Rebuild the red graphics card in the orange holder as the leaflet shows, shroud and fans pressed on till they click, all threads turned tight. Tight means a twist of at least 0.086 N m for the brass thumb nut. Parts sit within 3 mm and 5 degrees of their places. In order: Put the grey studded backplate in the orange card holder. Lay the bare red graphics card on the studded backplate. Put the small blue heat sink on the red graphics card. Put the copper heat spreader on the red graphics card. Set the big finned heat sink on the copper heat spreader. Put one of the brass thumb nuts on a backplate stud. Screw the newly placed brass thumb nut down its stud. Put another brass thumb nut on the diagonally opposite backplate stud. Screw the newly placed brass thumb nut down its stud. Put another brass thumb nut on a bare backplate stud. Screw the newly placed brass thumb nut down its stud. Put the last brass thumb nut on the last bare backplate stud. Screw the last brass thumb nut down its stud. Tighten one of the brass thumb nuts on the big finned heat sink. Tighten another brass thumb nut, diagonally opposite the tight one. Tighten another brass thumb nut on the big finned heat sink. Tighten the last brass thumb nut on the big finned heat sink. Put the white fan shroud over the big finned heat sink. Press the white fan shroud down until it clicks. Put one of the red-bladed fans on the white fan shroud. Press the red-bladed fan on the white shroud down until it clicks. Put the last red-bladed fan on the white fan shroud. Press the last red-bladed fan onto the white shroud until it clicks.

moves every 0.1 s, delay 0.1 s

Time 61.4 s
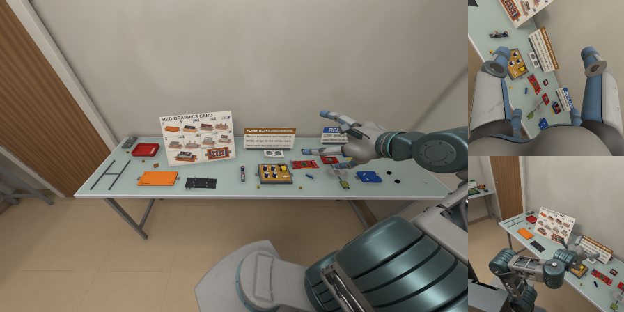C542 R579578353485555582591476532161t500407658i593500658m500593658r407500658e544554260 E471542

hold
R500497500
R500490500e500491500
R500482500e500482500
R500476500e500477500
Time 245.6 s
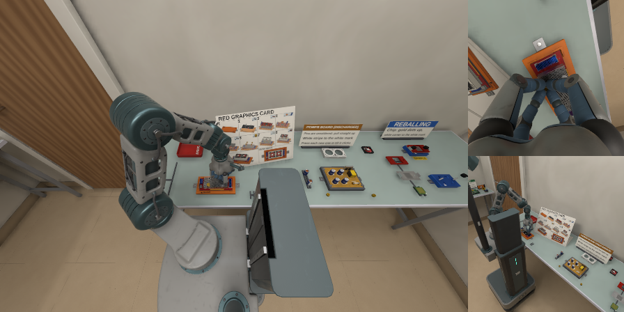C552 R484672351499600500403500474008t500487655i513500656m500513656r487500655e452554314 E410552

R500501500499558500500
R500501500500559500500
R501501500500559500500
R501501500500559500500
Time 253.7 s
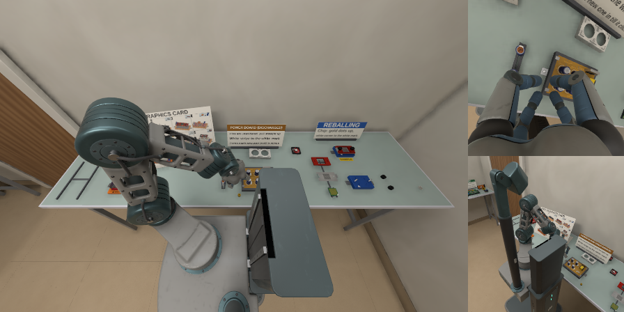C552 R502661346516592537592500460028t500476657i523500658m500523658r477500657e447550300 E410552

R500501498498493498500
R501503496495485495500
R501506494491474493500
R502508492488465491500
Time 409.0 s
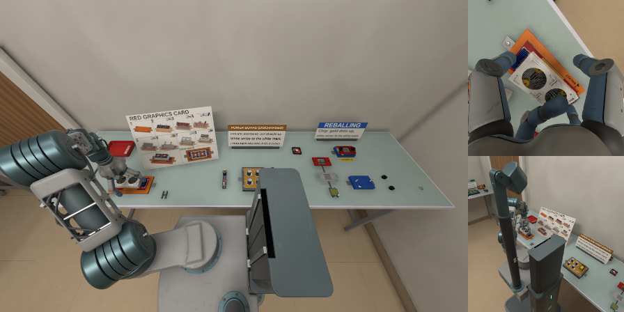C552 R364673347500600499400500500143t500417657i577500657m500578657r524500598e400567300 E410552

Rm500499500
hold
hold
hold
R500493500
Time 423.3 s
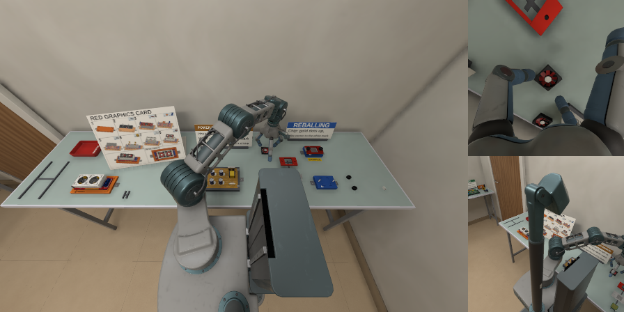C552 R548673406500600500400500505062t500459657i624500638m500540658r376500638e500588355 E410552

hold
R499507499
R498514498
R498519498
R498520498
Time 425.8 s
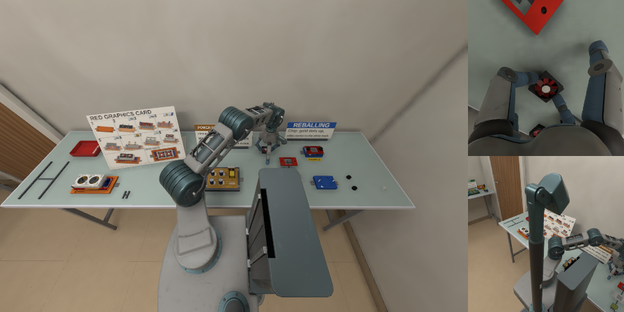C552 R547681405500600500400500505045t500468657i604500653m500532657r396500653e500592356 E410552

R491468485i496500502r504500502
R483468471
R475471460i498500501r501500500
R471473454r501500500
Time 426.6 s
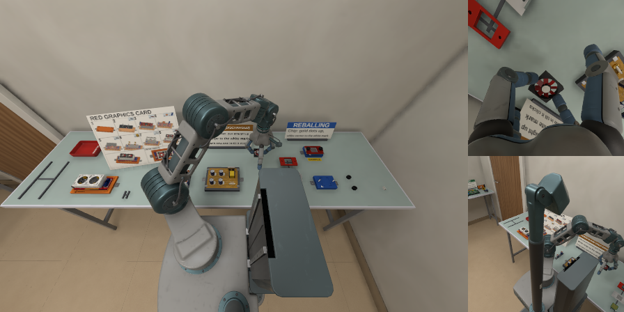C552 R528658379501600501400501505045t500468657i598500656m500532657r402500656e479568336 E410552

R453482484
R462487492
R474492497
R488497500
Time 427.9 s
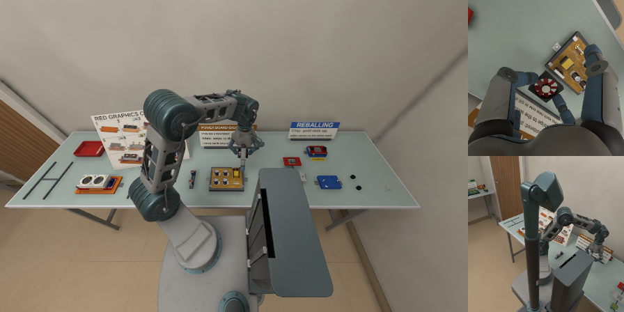C552 R509651373500600500400500505045t500468657i597500656m500532657r402500656e464559325 E410552

B557500500
B559500500
B557500500
B551500500
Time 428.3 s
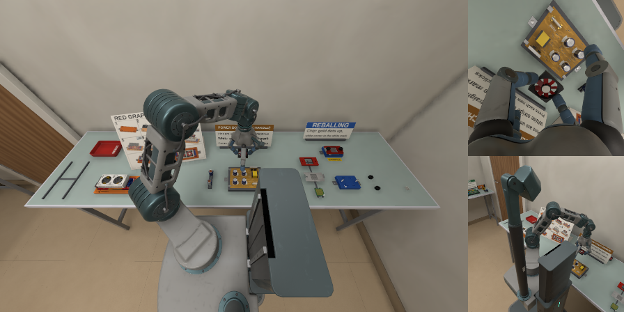C552 R509651373500600500400500505045t500468657i597500656m500532657r402500656e466559325 E410552

B541500500
B527500500
B513500500
hold
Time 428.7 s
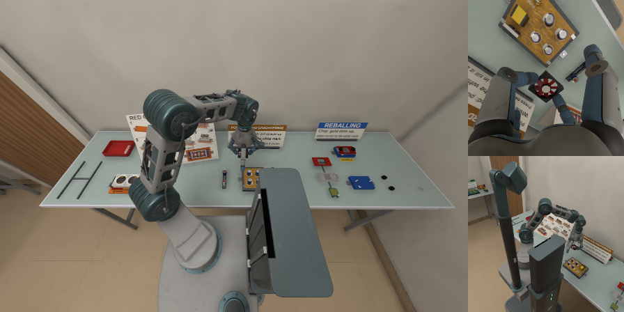C552 R510651373501600500400501505045t500468657i597500656m500532657r402500656e463559325 E410552

hold
hold
hold
R491501498500497500500
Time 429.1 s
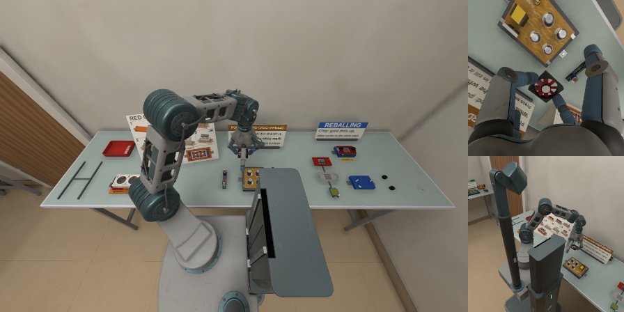C552 R509651373500600500400500505045t500468657i597500656m500532657r402500656e462559325 E410552

R479502496500494500500
R463503494500489500500
R452503492500486500500
R445504490500483500500
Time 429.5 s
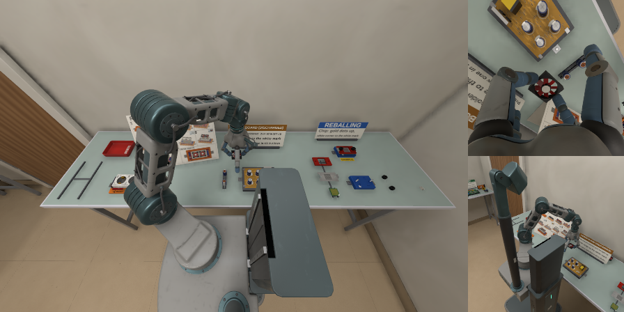C552 R498652371500600500400500493045t500468657i597500656m500532657r402500656e457557322 E410552

R443505490500483500500
R443505490500483500500
R442505490499482500500
R442505490499482500500
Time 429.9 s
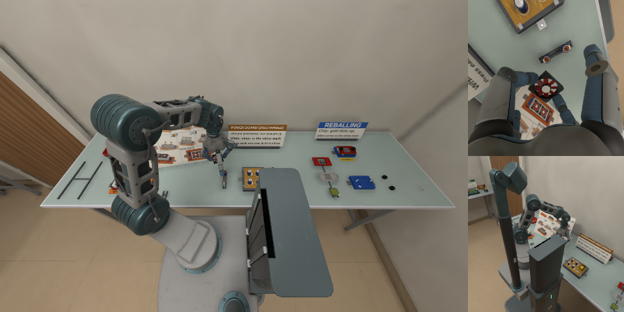C552 R475654367501600501405501469045t500468657i597500656m500532657r402500656e445554312 E410552

R442505490500482501500
R443505491500483501500
R443505490500483501500
R442505490500482500500
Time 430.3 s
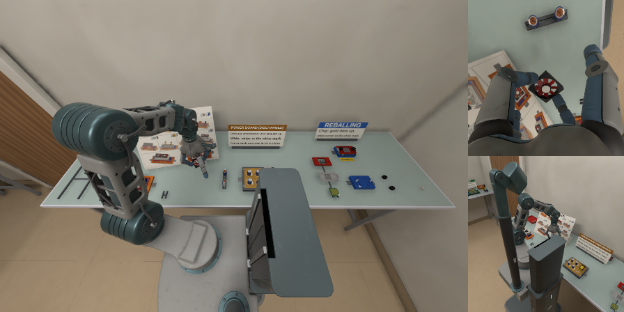C552 R451656363500600500416500446045t500468657i597500656m500532657r402500656e435552304 E410552

R442505490500482500500
R442505490500483501500
R443505491500483501500
R443505490500483500500
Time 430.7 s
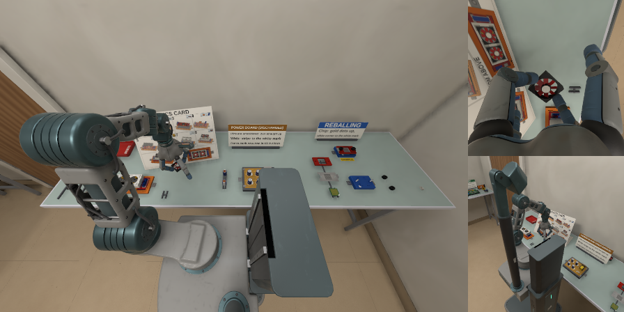C552 R426658358500600500432500426045t500468657i597500656m500532657r402500656e428552299 E410552

R442505490500482500500
R442505490500482501500
R443505491500483501500
R443505490500483501500
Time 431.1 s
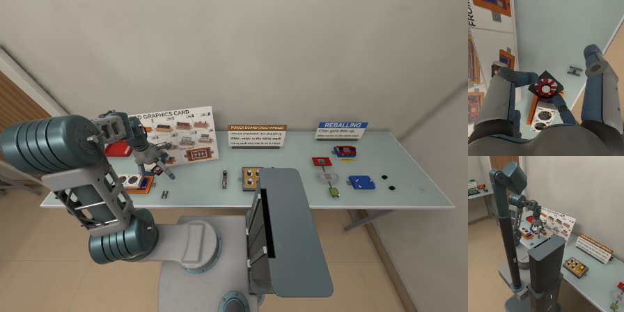C552 R402660354500600500454500411045t500468657i597500656m500532657r402500656e420554297 E410552

R442505490500482501500
R442505490500482501500
R443505490500483500500e474513501
R445505490500484500500
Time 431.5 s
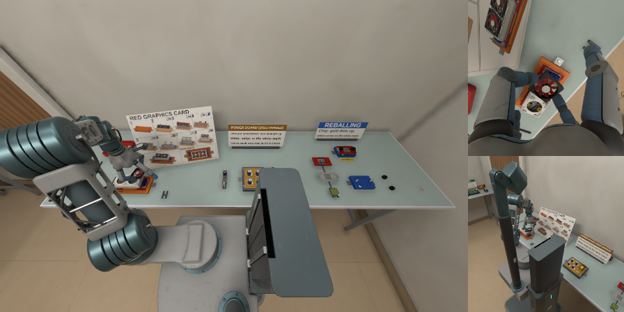C552 R378662350500600500477500403045t500468657i597500656m500532657r402500656e411557298 E410552

R449504491500485501500
R462503494500488501500
R475502497500492501500
R488501498501496501500
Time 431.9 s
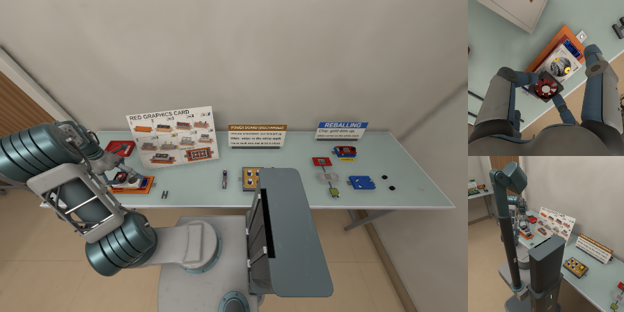C552 R359664347501600500497500400045t500468657i597500656m500532657r402500656e401562300 E410552

hold
hold
hold
R500500500
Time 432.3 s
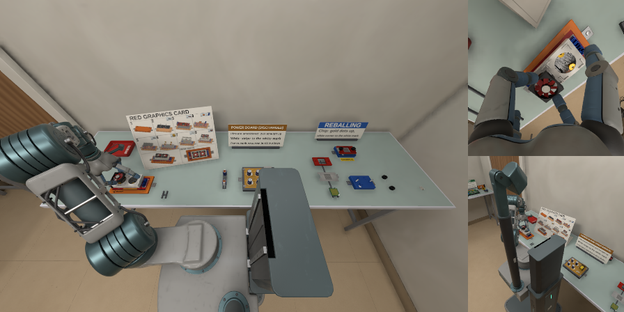C552 R357664346500600500499500400045t500468657i597500656m500532657r402500656e399563300 E410552

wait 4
R500505501
R500509501
R500510501499500500500
R500508500
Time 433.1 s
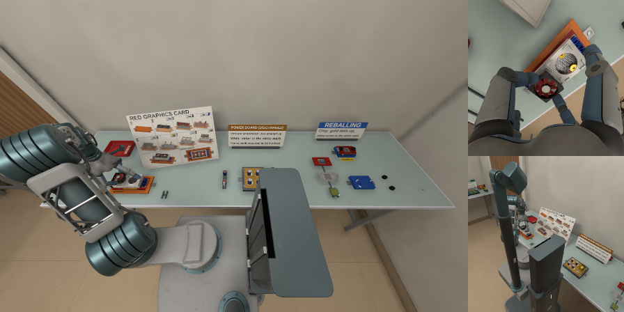C552 R357666347500600500499500400045t500468657i597500656m500532657r402500656e399564300 E410552

R500506500
R500505500
R500503500
hold
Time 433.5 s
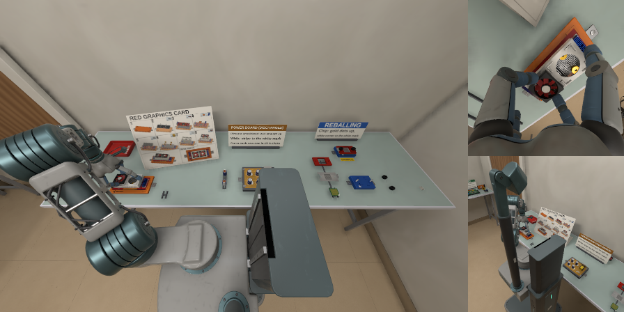C552 R357669347500600500499500400045t500468657i597500656m500532657r402500656e398565302 E410552

hold
Rt500507498m500489497
Rt500502499m500496499
Rt500499500m500501500
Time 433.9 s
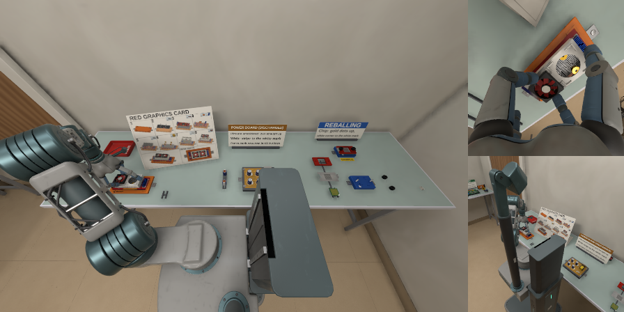C552 R357669347500600500499500400045t500468657i597500656m500532657r402500656e398565302 E410552

Rt500497500m500503500
Rt500495500m500505500
Rt500493501i513500493m500507500r487500493
Rt500495501i517500490m500505500r485500491
Ri517500490r485500491
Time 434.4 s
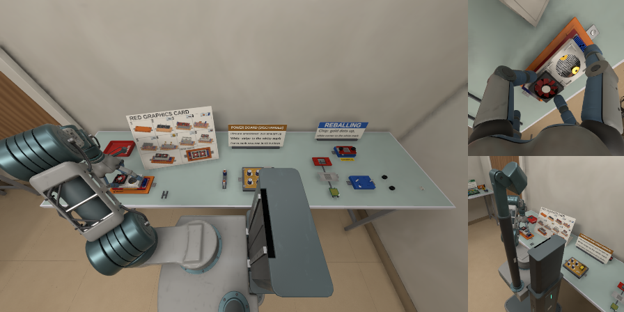C552 R357669347500600500499500400056t500462657i600500655m500537657r400500655e398565302 E410552

Ri514500490r487500491
Ri511500491r488500491
hold
R500496500i505500496r494500495
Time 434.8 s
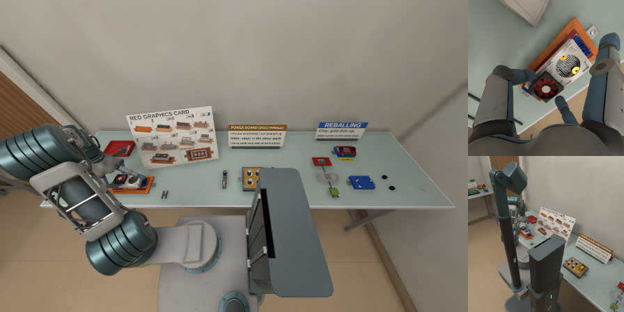C552 R357669347500600500499500400061t500460658i619500643m500540657r382500644e398565302 E410552

R500491500
R500489500r498500498
R500491500i501500499
R500495500
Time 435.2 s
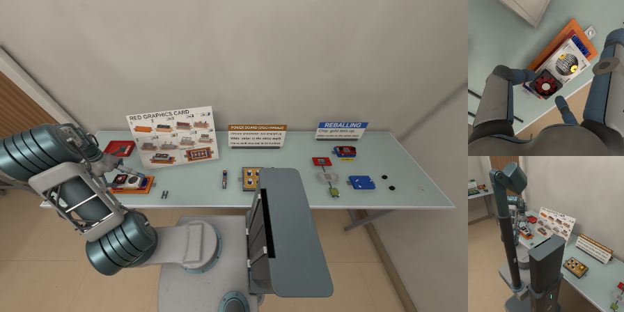C552 R357666347500600500499500400061t500460658i623500639m500540657r377500639e399564301 E410552

R500498500
hold
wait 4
Rt500503502m500497501
hold
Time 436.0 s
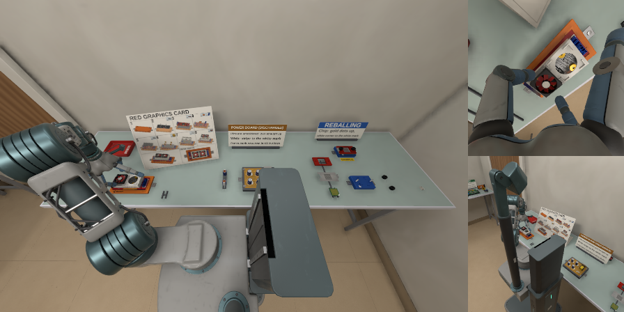C552 R357665347500600500499500400061t500460658i624500638m500540657r376500638e399563301 E410552

Rt500503502
Rt500506500m500497501
Rt500507500
Rt500507499m500497501
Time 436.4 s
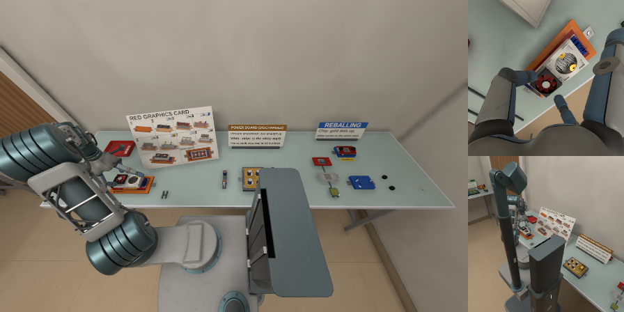C552 R357665347500600500499500400052t500466660i624500638m500537659r376500638e399563301 E410552

Rt500507499m500497501
Rt500508498m500497500
Rt500507499m500496500
Rm500495499
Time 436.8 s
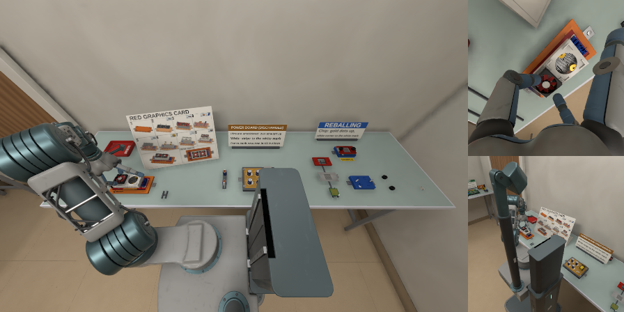C552 R357665347500600500499500400040t500475658i624500638m500533659r376500638e399563301 E410552

hold
Rm500495499
hold
R500502500m500493499
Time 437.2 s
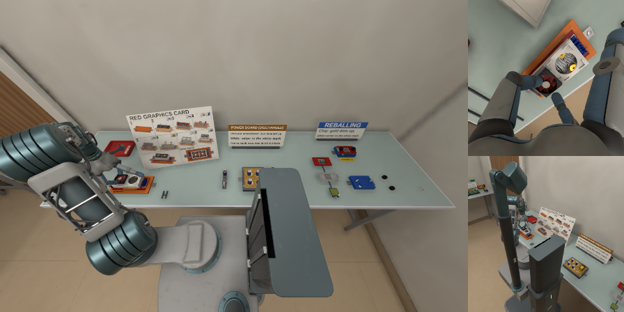C552 R357665347500600500499500400032t500478658i624500638m500528658r376500638e399563301 E410552

R500505501
R501508501
R501509500
R501512500t500499500m500497500
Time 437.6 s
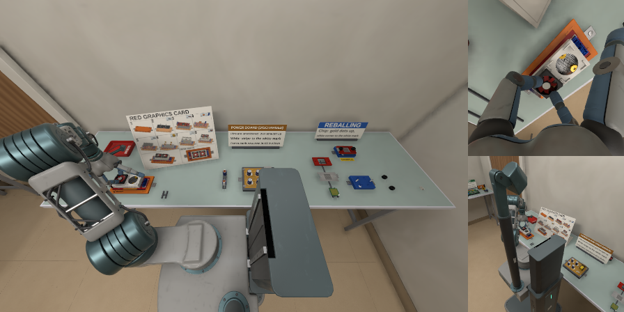C552 R357666347499600500499500400026t500478658i624500638m500524658r376500638e398564301 E410552

R500515500m500495500
R500516501t500498500m500494499
Rm500493499
R500514501t500499501m500493500
